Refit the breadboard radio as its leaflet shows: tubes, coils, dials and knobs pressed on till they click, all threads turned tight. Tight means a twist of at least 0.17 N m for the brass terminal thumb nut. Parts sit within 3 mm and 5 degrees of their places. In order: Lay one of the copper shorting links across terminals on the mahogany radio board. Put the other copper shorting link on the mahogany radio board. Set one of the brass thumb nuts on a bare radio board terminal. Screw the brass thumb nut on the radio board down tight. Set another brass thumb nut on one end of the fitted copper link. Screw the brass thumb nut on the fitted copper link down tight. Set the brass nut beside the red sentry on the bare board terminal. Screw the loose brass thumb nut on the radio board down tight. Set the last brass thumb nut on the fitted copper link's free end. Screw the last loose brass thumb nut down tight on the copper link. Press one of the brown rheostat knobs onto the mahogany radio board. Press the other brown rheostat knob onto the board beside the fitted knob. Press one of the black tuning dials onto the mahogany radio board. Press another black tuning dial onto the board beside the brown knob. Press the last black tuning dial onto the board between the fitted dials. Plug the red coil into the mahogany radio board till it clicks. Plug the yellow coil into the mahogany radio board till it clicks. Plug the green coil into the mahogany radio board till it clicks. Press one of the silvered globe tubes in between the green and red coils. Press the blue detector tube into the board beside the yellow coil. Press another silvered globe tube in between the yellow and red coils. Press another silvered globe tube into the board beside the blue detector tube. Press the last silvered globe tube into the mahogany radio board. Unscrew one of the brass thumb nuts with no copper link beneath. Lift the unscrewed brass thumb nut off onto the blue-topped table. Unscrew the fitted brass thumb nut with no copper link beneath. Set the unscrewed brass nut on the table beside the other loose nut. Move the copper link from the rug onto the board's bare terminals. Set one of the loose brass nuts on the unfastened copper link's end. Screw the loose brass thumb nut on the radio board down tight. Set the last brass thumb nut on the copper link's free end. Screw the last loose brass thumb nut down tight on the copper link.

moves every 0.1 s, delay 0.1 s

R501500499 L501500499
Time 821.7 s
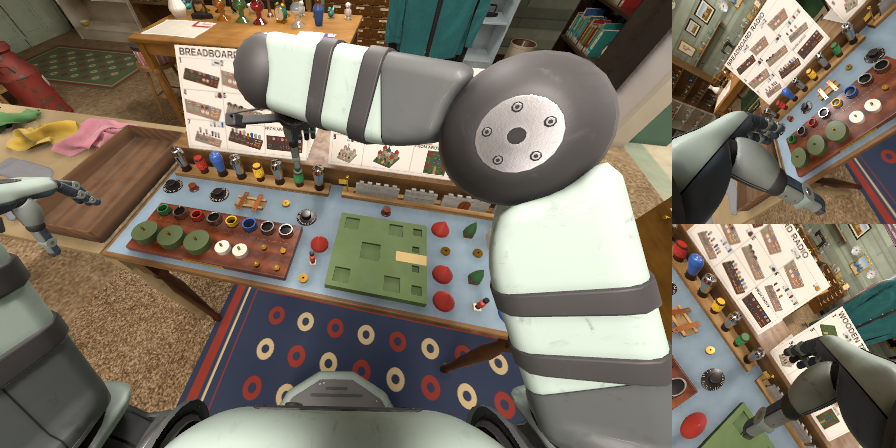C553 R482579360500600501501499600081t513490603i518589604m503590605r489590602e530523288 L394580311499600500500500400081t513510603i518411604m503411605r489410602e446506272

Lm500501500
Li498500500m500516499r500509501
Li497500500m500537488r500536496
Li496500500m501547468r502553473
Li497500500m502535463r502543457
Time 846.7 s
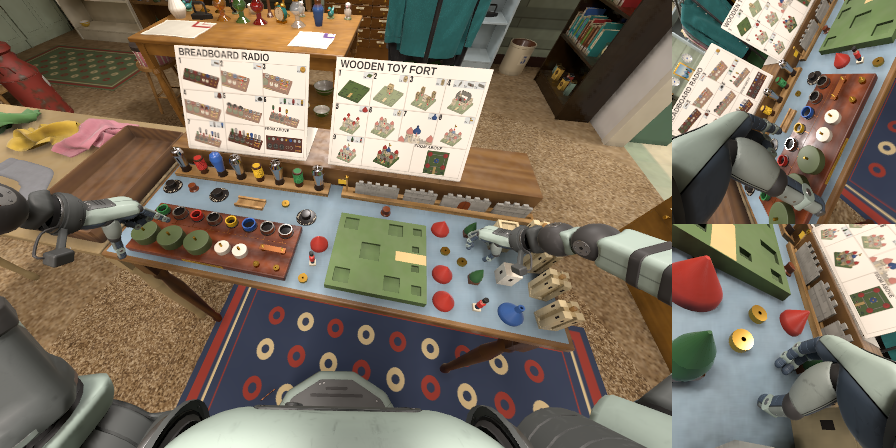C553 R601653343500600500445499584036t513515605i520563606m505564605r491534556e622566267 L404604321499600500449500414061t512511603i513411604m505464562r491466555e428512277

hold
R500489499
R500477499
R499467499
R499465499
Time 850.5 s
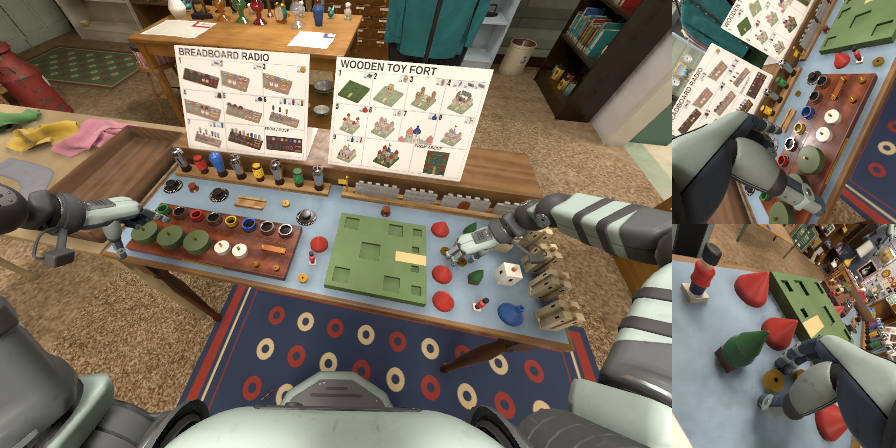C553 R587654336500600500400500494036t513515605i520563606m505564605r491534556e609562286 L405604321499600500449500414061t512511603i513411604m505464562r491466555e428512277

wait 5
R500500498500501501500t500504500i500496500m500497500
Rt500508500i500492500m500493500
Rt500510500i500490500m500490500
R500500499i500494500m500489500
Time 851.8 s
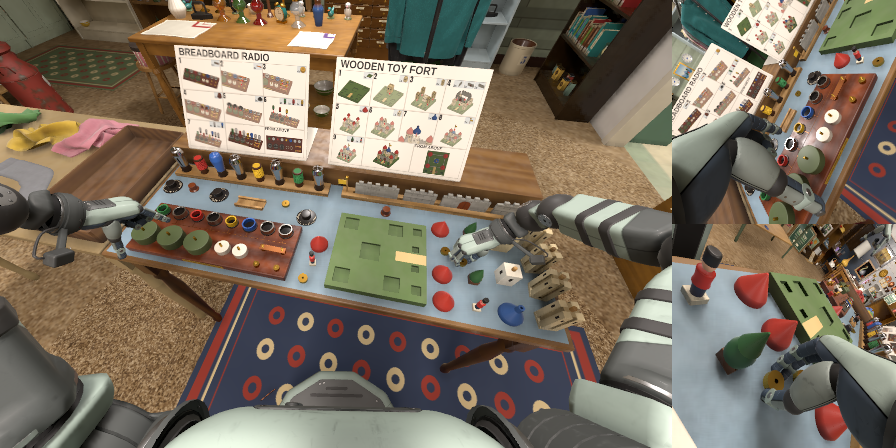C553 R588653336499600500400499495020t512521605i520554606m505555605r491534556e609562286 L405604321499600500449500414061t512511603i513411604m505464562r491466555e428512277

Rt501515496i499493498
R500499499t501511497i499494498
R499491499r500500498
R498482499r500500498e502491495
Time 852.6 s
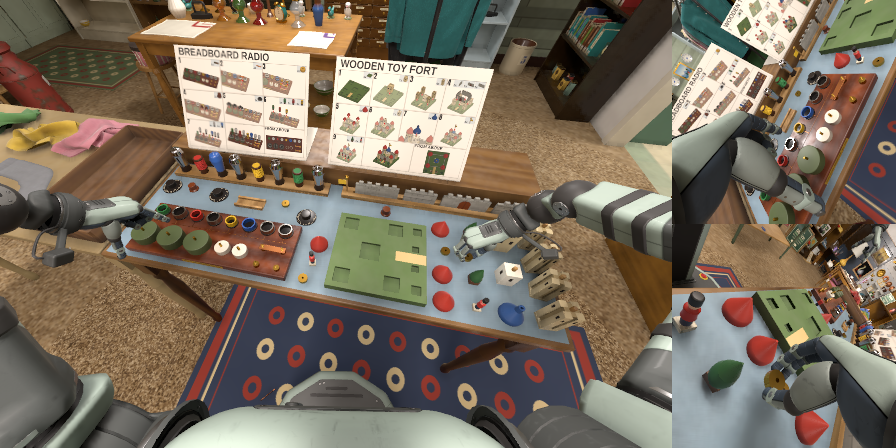C553 R585641333499600501400499497018t512524604i520554605m506554605r491534550e612556280 L405604321499600500449500414061t512511603i513411604m505464562r491466555e428512277

R484475471500503500500t503515496i498492498m499493497r500501498
R485484472500503500500r500501498
R487495476i498491498m500494498
R490503482499501500500t501515496r500501499
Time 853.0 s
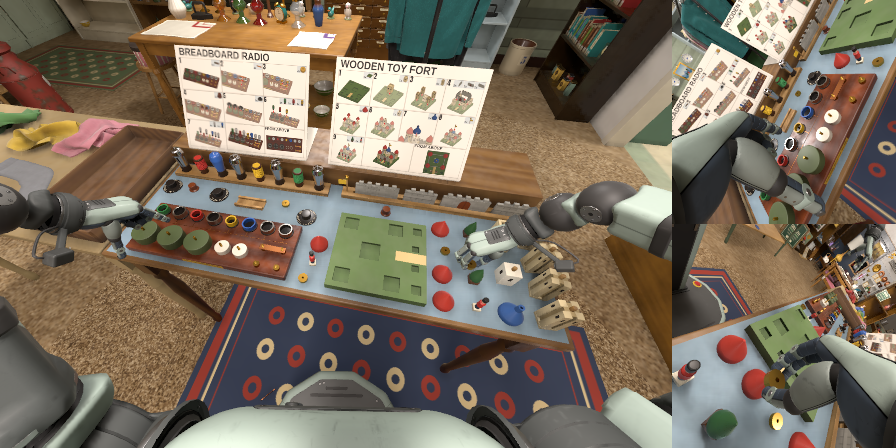C553 R579631321499600501400499501017t514524604i520554606m505554605r491535548e619551267 L405603321499600500449500414061t512511603i513411604m505464562r491466555e428512277

R494504490
hold
hold
hold
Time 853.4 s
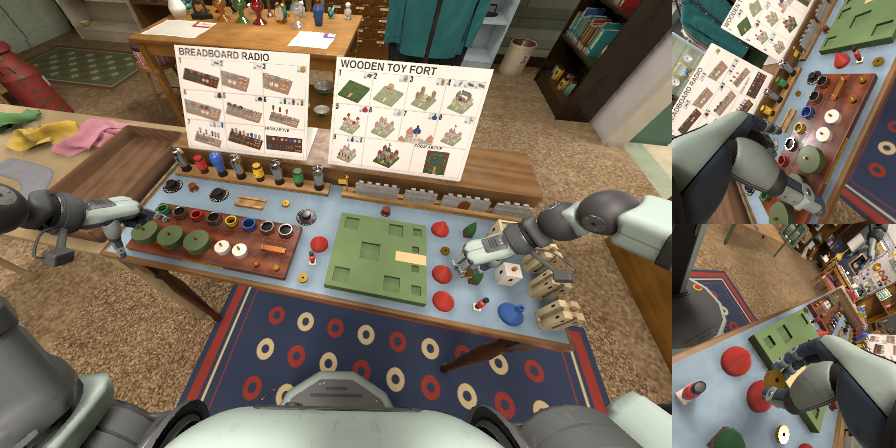C553 R577632318499600500400499501017t513524604i520554606m505554605r491536547e621552264 L405604321499600500449500414061t512511603i513411604m505464562r491466555e428512277

B500503499
B501510498
B501515497
B501512498
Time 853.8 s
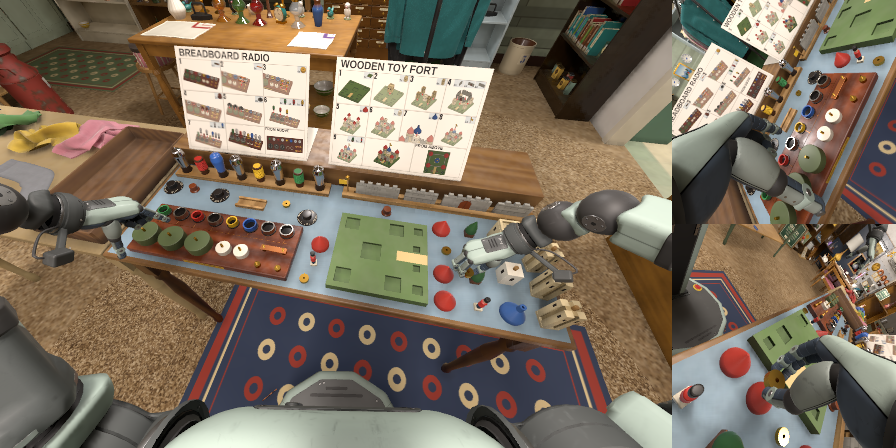C553 R576633318499600500400499501017t513524604i520554606m505554605r491536547e620552264 L404603321499600500449500414061t512511603i513411604m505464562r491466555e428512277

hold
B500501500
B500501499
B501503499
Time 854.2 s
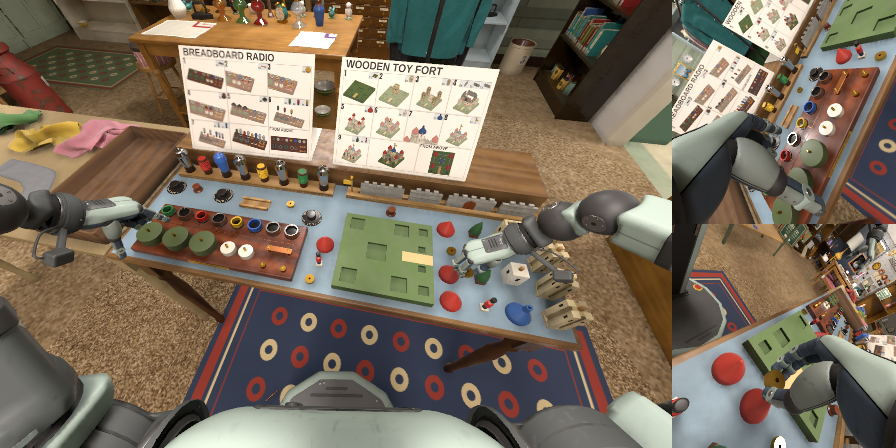C553 R577632318499600500400499501017t513524604i520554606m505554605r491536547e620552264 L404603321499600500449500414061t512511603i513411604m505464562r491466555e428512277

L498501499 B501505499
B500506499
B500506499
B501507499
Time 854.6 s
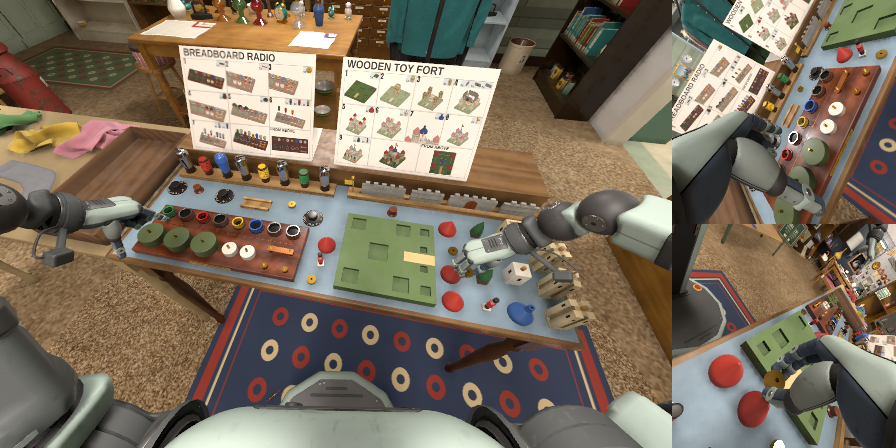C553 R577632318499600500400499501017t513524604i520554606m505554605r491536547e621552264 L405604321500600500449500414061t512511603i513411604m505464562r491466555e429512277

B501508499
B501509498
B501509498
B501509498
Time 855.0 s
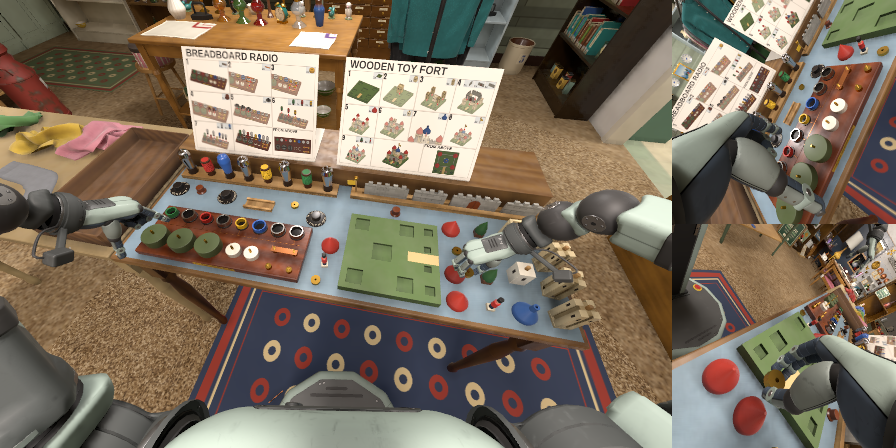C553 R577632318499600500400499501017t513524604i520554606m505554605r491536547e621552264 L405603321499600500449500414061t512511603i513411604m505464562r491466555e429511277

B501510498
B501511498
B501511498
B501511498
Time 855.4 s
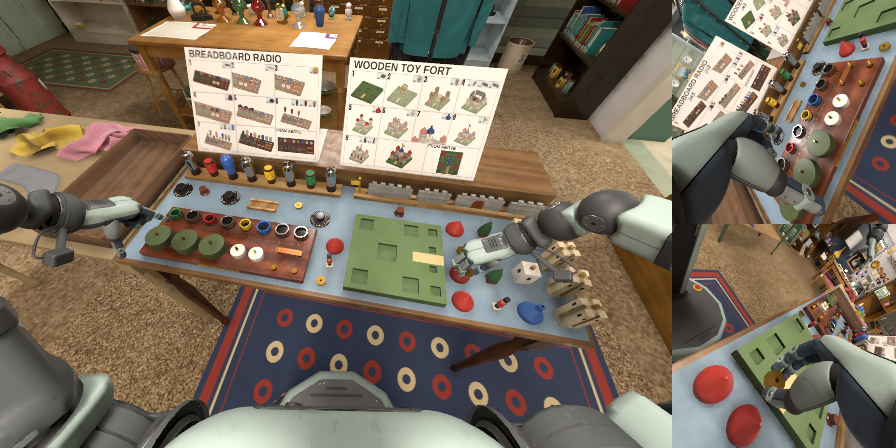C553 R577632318499600500400499501017t513524604i520554606m505554605r491536547e621552264 L405603321499600500449500414061t512511603i513411604m505464562r491466555e428511277

B501511498
B501511498
B501511498
B501510498
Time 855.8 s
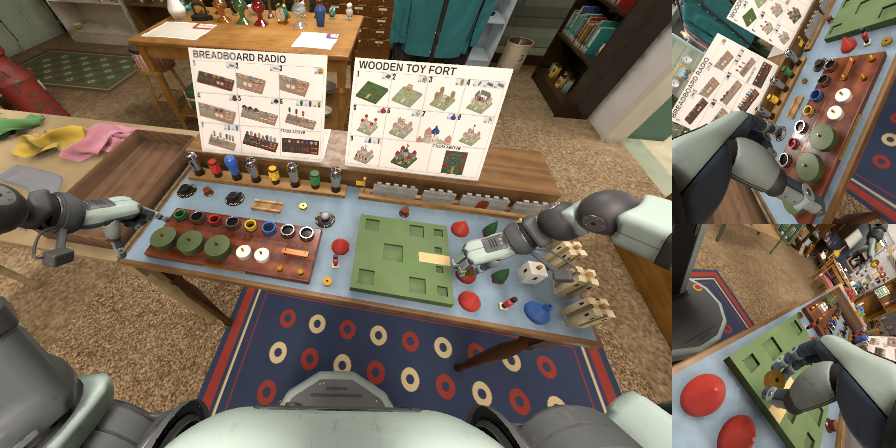C553 R577632318499600500400499501017t513524604i520554606m505554605r491536547e621552264 L405603321499600500449500414061t512511603i513411604m505464562r491466555e429512277

Rt500515496i499490497 B500510498
B500509498
B501509498
B501508498
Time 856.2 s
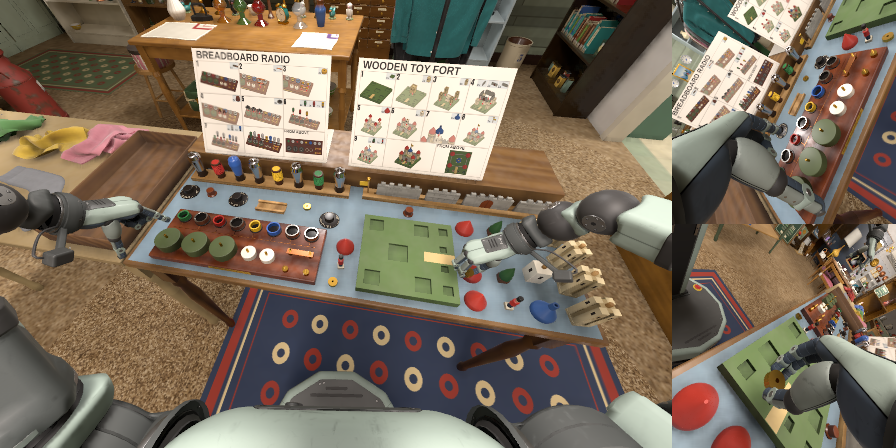C553 R577632318499600500400499501017t511524605i521553606m505554605r491536547e621552264 L405603321499600500449500414061t512511603i513411604m505464562r491466555e428512277

B501508498
Rt503515495 B501507499
B500506499
B500505499
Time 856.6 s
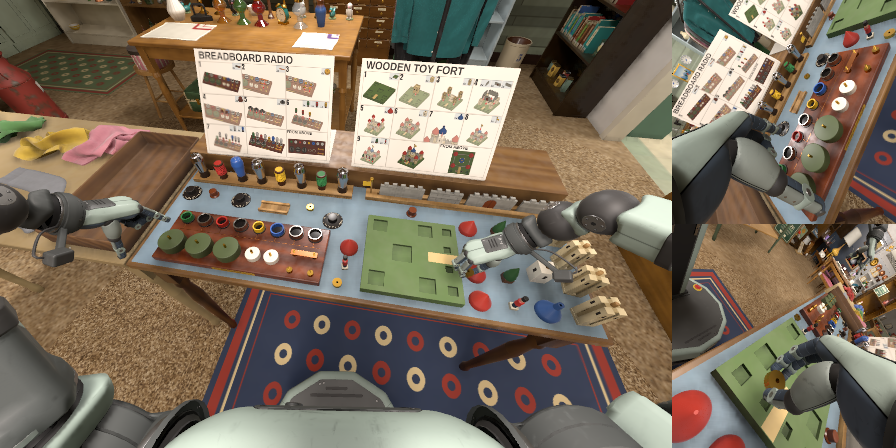C553 R577632318499600500400499501017t511524604i521553606m505554605r491536547e621552264 L405603321499600500449500414061t512511603i513411604m505464562r491466555e428512277

B500504499
B501503499
hold
hold
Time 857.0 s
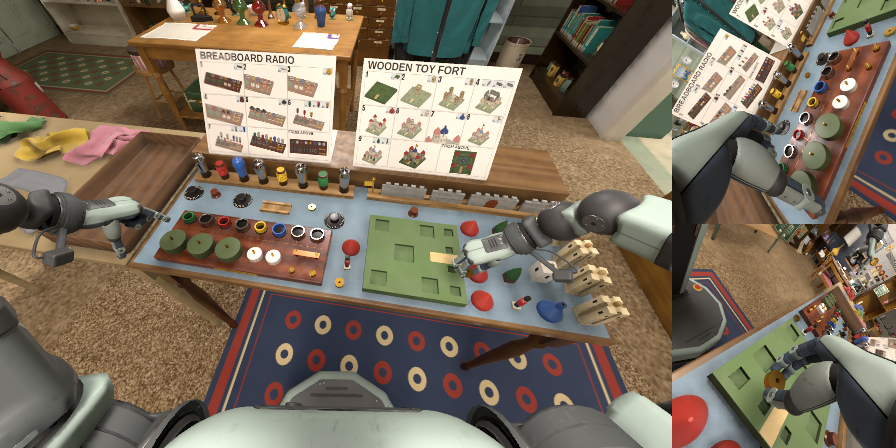C553 R577632318499600500400499501017t512524604i521553606m505554605r491536547e621552264 L405603321499600500449500414061t512511603i513411604m505464562r491466555e428512277

hold
Rt504515496i498491497
B500501500
hold
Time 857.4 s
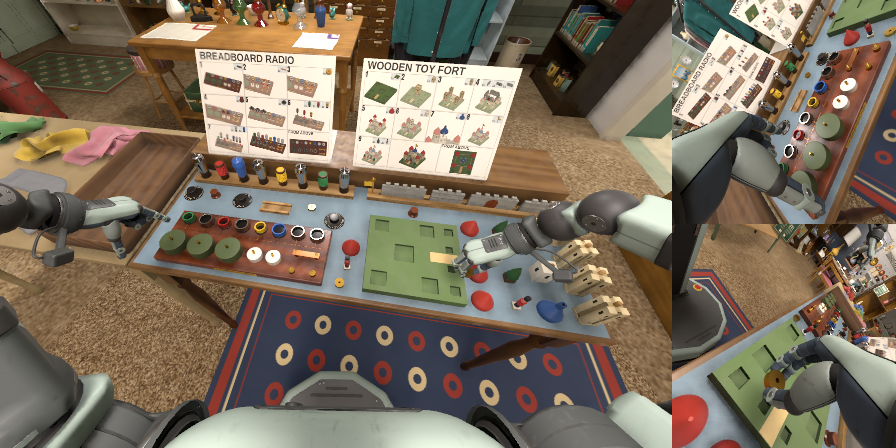C553 R577632318499600500400499501017t512524604i520553606m505554605r491536547e621552264 L405603321499600500449500414061t512511603i513411604m505464562r491466555e428512277

B500502500
B500502500
B500503499
B500503499
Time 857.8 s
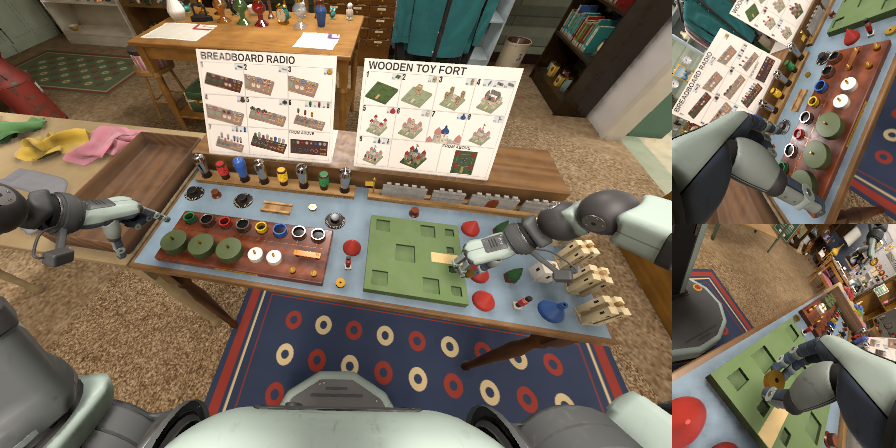C553 R577632318499600500400499501017t513523605i520554606m505553605r491536547e621552264 L405603321499600500449500414061t512511603i513411604m505464562r491466555e428511277

B500503499
B500503500
B500504499
B500504499
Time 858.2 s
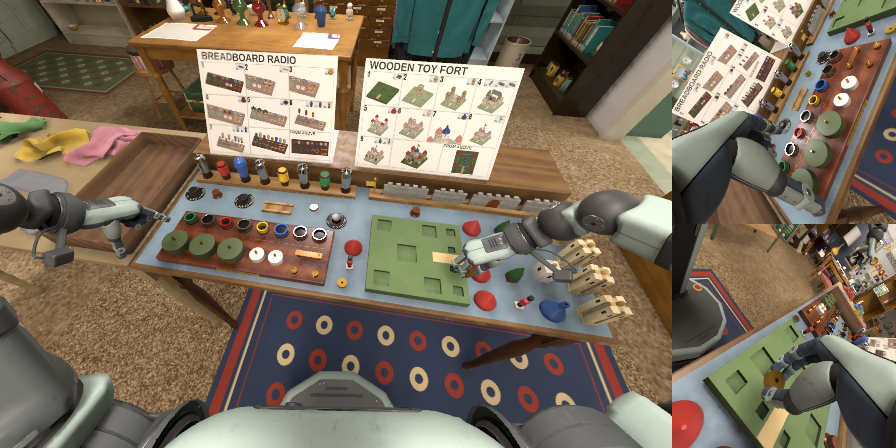C553 R577632318499600500400499501017t513523605i520554606m505553605r491536547e621552264 L405603321499600500449500414061t512511603i513411604m505464562r491466555e428511277

B501504499
B501504500
B501505499
R500501499 B500505499
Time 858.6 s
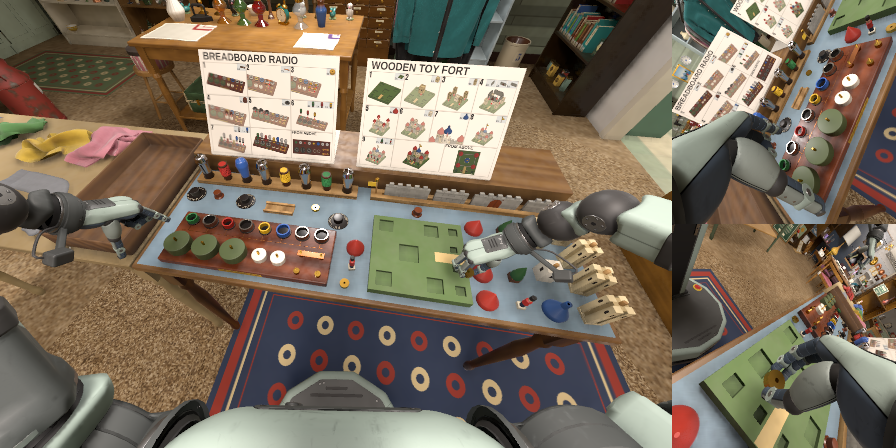C553 R577632318499600500400499501017t513523605i520554606m505553605r491536547e621552264 L405603321499600500449500414061t512511603i513411604m505464562r491466555e428511277

B500505499
Rt501515495m500495498 B500505499
B501506499
B501506499
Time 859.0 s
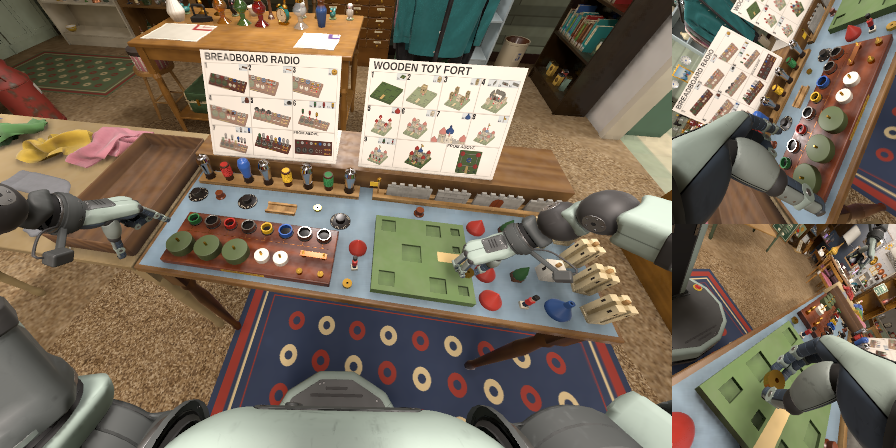C553 R577632318499600500400499501017t513524604i520553606m505554605r491536547e621552264 L405603321499600500449500414061t512511603i513411604m505464562r491466555e428512277

B501505499
B500505499
B500506499
B500506499
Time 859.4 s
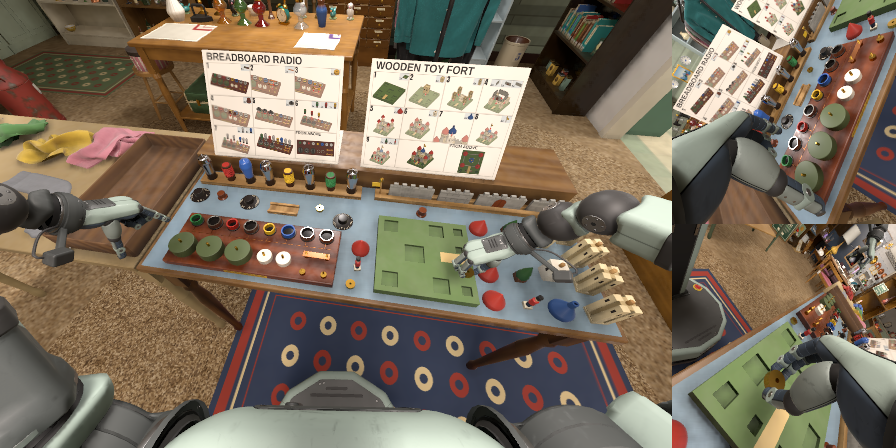C553 R577632318499600500400499501017t512524604i520553606m505554605r491536547e621552264 L405603321499600500449500414061t512511603i513411604m505464562r491466555e428512277

B501505499
B501505499
B500506498
B500506498
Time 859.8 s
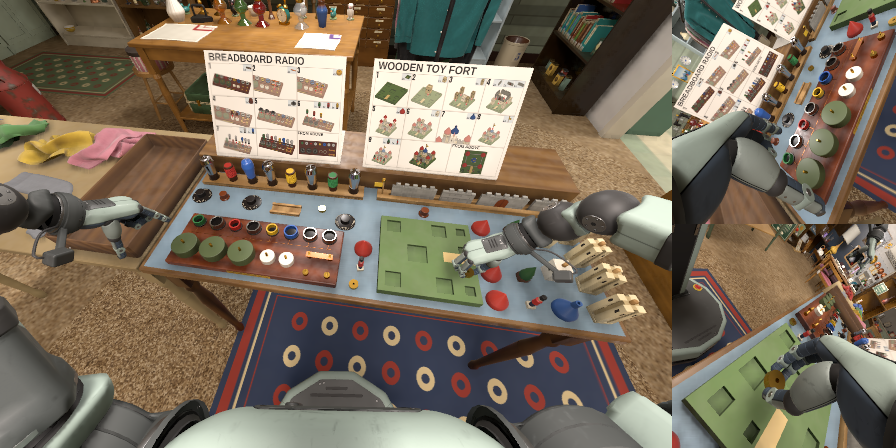C553 R577632318499600500400499501017t512524604i520553606m505554605r491536547e621552264 L405603321499600500449500414061t512511603i513411604m505464562r491466555e428511277

B500505499
B501505500
B501505499
B501505499
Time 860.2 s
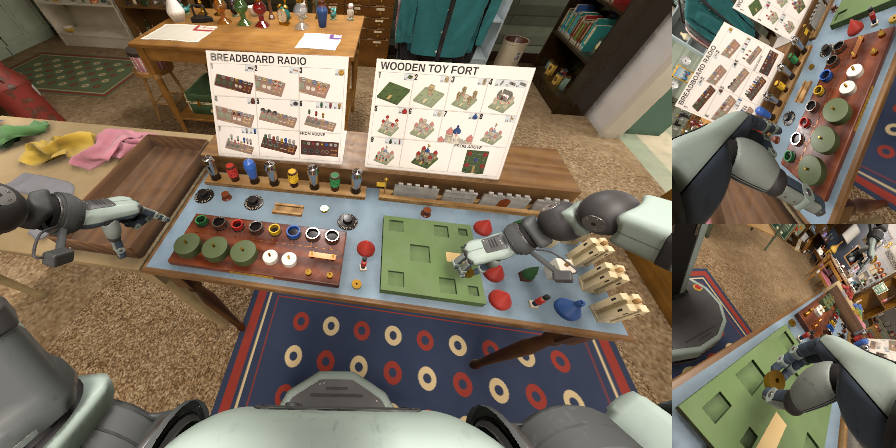C553 R577632318499600500400499501017t512524604i520553606m505554605r491536547e621552264 L405603321499600500449500414061t512511603i513411604m505464562r491466555e428512277

B500504499
Ri498490496 B500504499
B500504499
B500504499
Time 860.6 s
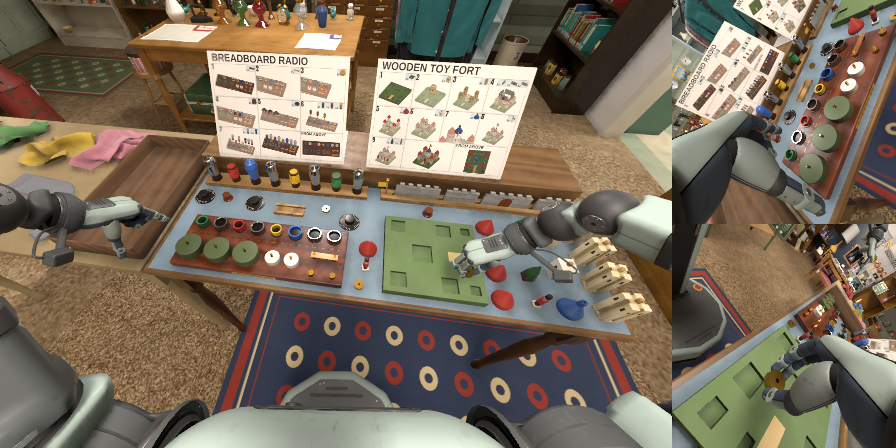C553 R577632318499600500400499501017t512523604i520553605m505554605r491536547e621552264 L405603321499600500449500414061t512511603i513411604m505464562r491466555e428512277

B500503500
B500503500
B501503499
B501503499
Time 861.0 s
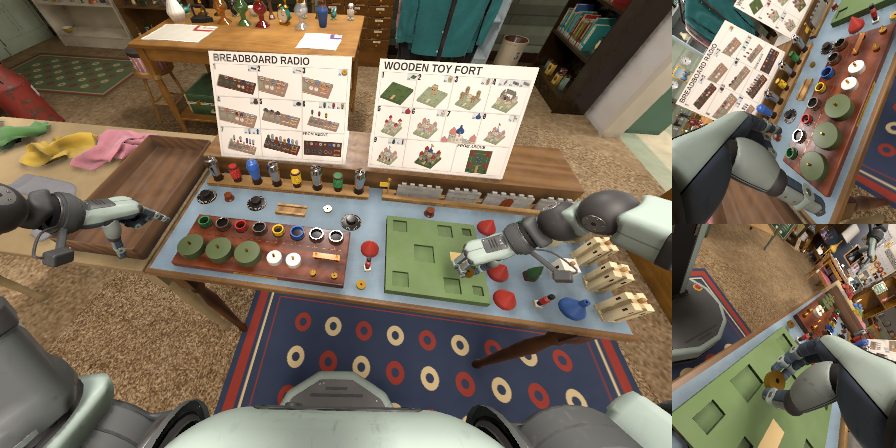C553 R577632318499600500400499501017t512523604i520553605m505554605r491536547e621552264 L405603321499600500449500414061t512511603i513411604m505464562r491466555e428512277

hold
B500502500
hold
hold
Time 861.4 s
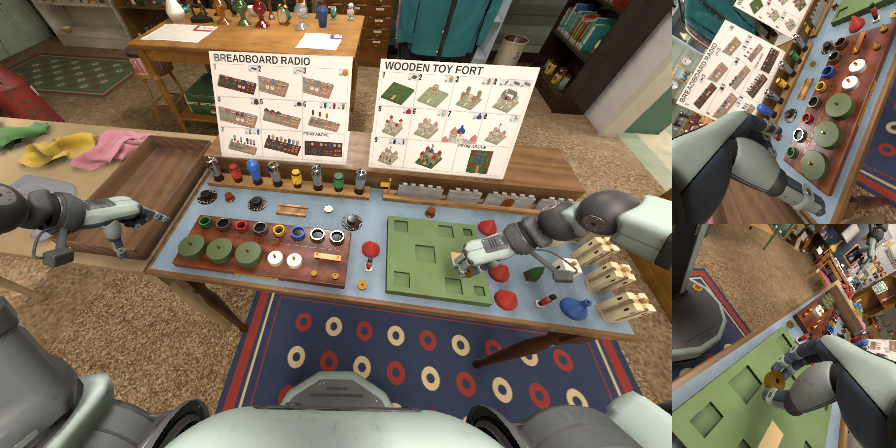C553 R577632318499600500400499501017t512523604i520553605m505554605r491536547e621552264 L404603321499600500449500414061t512511603i513411604m505464562r491466555e428512277

hold
B500501500
B500505499
B501514497
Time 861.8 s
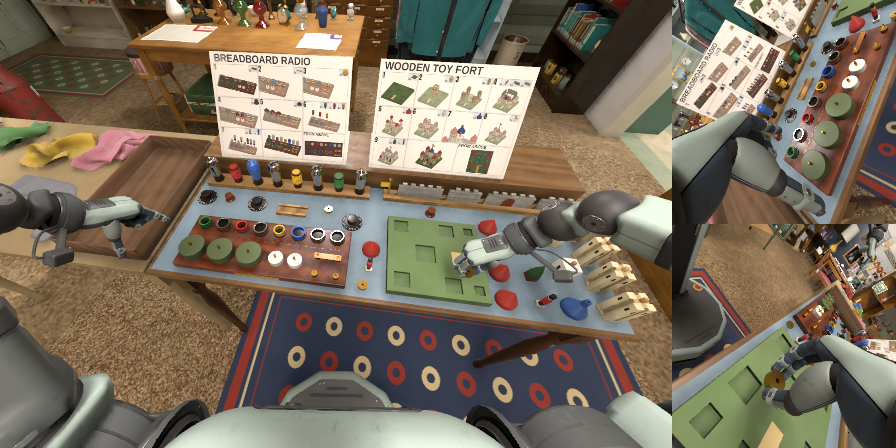C553 R577632318499600500400499501017t512523604i520553605m505554605r491536547e620552264 L404603321499600500449500414061t512511603i513411604m505464562r491466555e428512277

B502525495
B503535493
B504544491
B505552489
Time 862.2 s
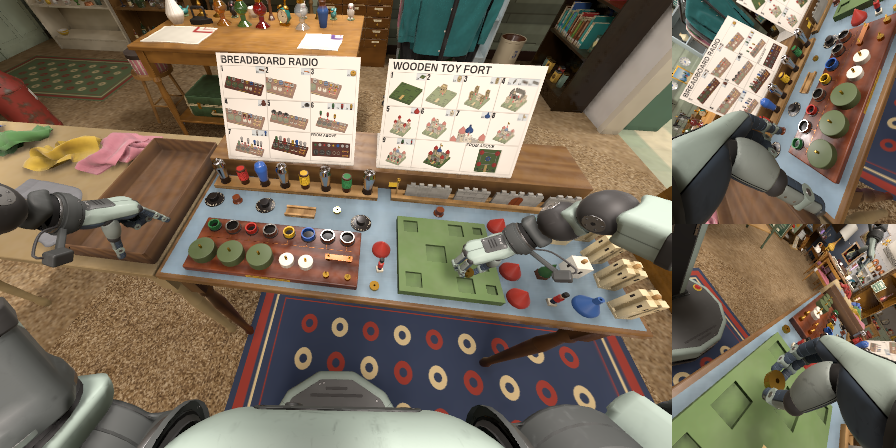C553 R576632318499600500400499501017t512523604i520553605m505554605r491536547e622552264 L404603321499600500449500414061t512511603i513411604m505464562r491466555e429512277

B506559488
B506564487
Rt503515495 B507567487
B507568487
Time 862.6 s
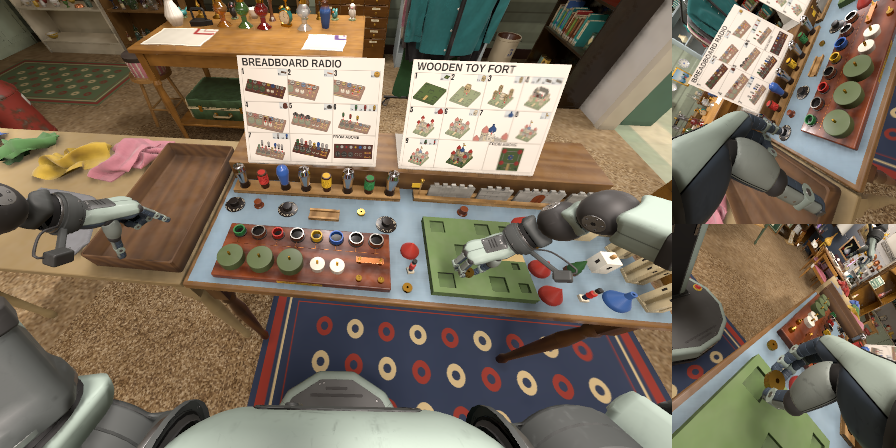C553 R577632318499600500400499501017t512523604i520553605m505554605r491536547e624552264 L405603321499600500449500414061t512511603i513411604m505464562r491466555e431512276

B507568487
B506566486
B506563487
B506557488
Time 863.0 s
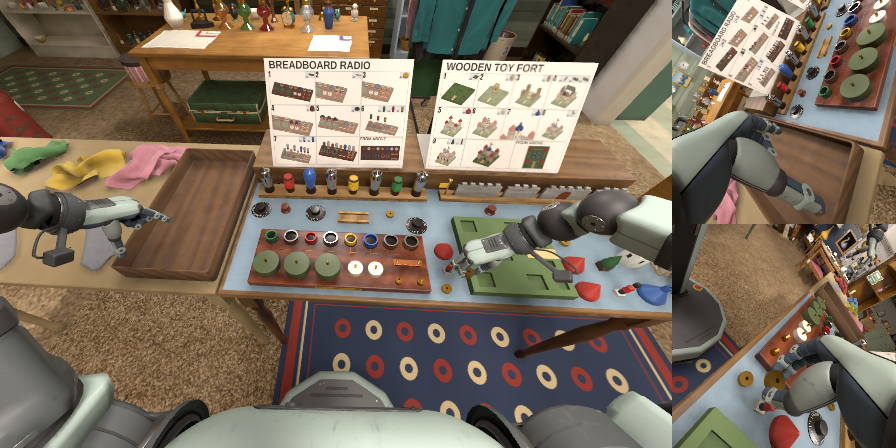C553 R577632318499600500400499501017t513523604i520553605m505554605r491536547e624552264 L405603321500600500449500414061t512511603i513411604m505464562r491466555e431512277

B505551490
B504542492
B503532494
B502522496
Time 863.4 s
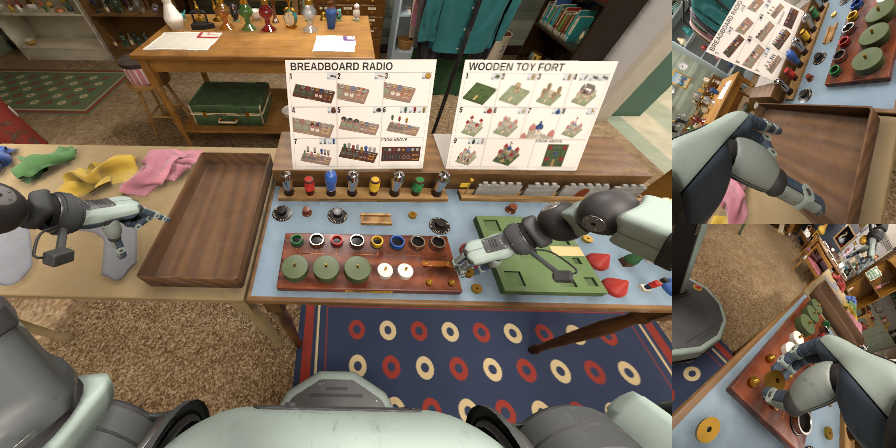C553 R577632318500600500400500501017t513523604i520553605m505554605r491536547e623552264 L405604321500600500449500414061t512511603i513411604m505464562r491466555e430512277

B501512497
hold
hold
hold
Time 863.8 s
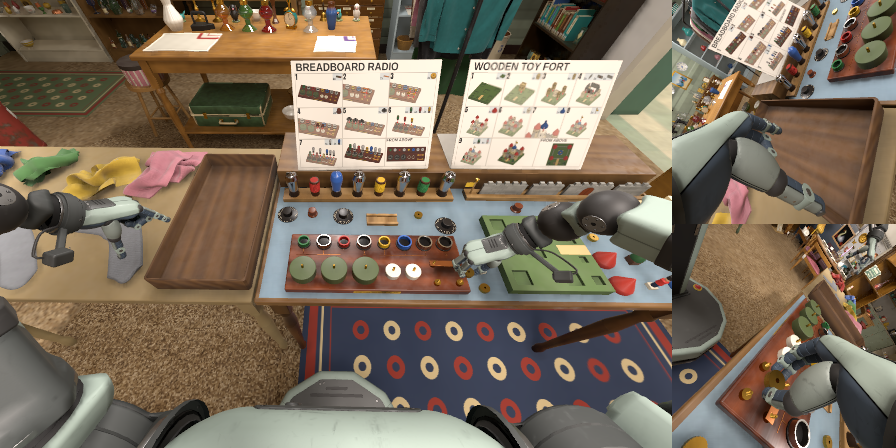C553 R577632318499600500400499501017t513523604i520553605m505554605r491536547e621552263 L405603321500600500449500414061t512511603i513411604m505464562r491466555e428511277

hold
hold
R501505501
R503510503
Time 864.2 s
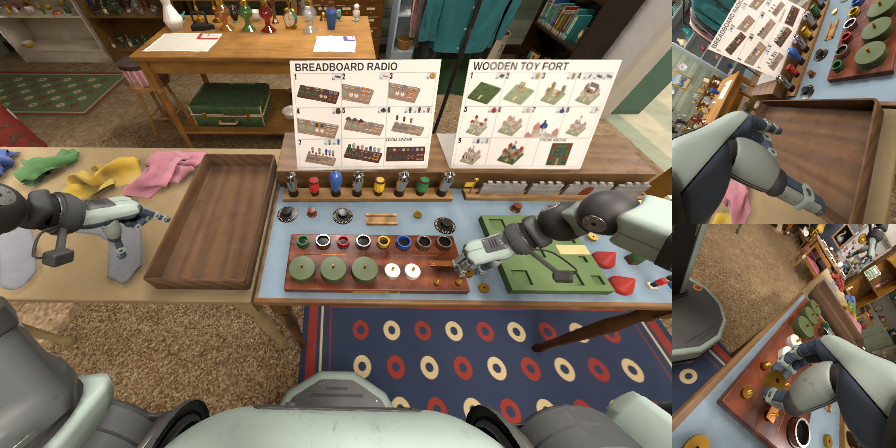C553 R577632318499600500400499501017t513523604i520553605m505554605r491536547e621552264 L405603321499600500449500414061t512511603i513411604m505464562r491466555e428511277

R503508503
hold
hold
hold
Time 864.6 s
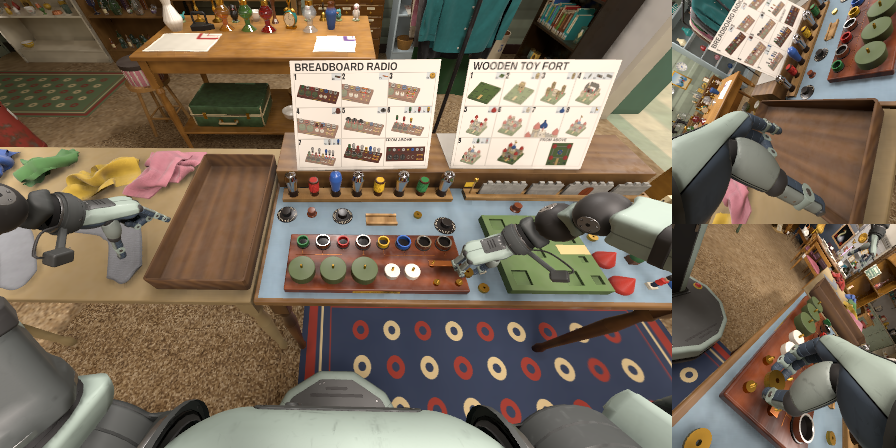C553 R578635319499600500400499501017t513523604i520553605m505554605r491536547e620553265 L405603321499600500449500414061t512511603i513411604m505464562r491466555e428511277

R499506498
R499512497501500499500
R500515497
R500514497
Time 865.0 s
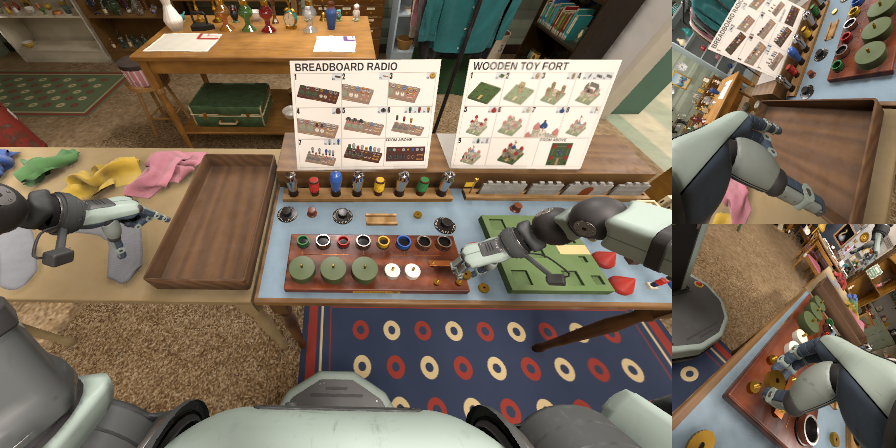C553 R578638318500600501400500501017t513523604i520553605m505554605r491536547e620553266 L405603321499600500449500414061t512511603i513411604m505464562r491466555e428511277

R500511498
R500509499
R500507499
R500506499
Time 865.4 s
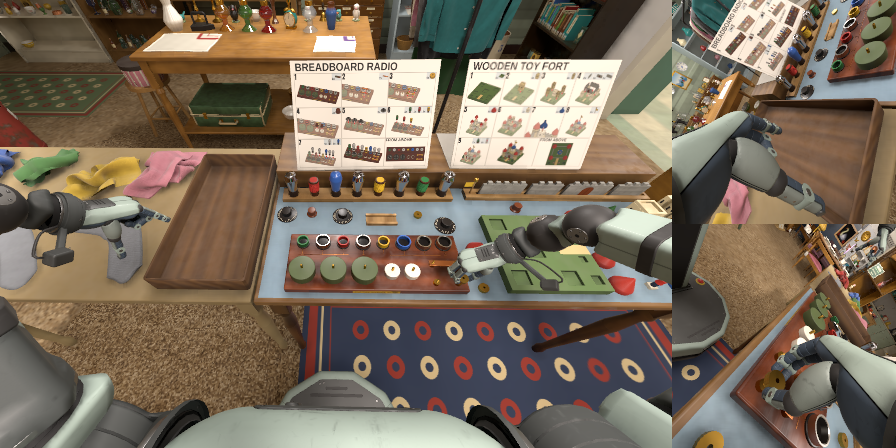C553 R578643318500600501400500501017t513523604i520553605m505554605r491536547e620555267 L405603321499600500449500414061t512511603i513411604m505464562r491466555e428511277

R500504499t501515496m501495498
hold
hold
hold
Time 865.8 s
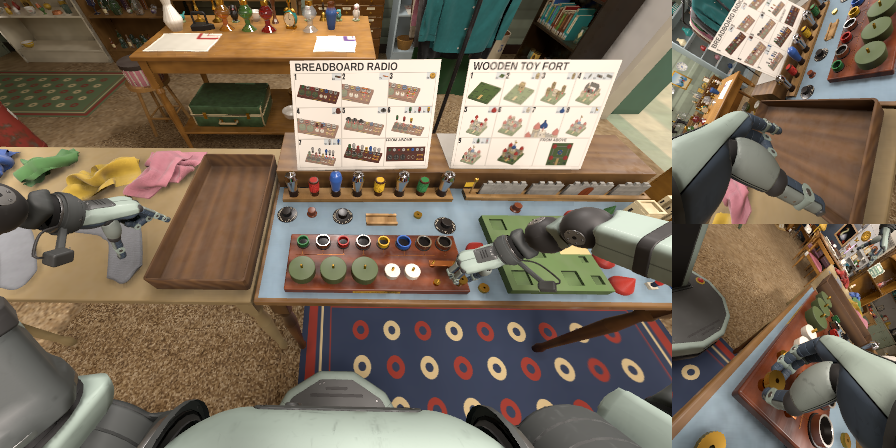C553 R578643318500600501400500501018t513523604i520553605m506554605r491536547e620555267 L405603321499600500449500414061t512511603i513411604m505464562r491466555e428511277

R500500500501523500500t502518495i498490497
R500500500501546500500m499494498
R500500500501556501500
R500500500500556501500t503518494i498489496
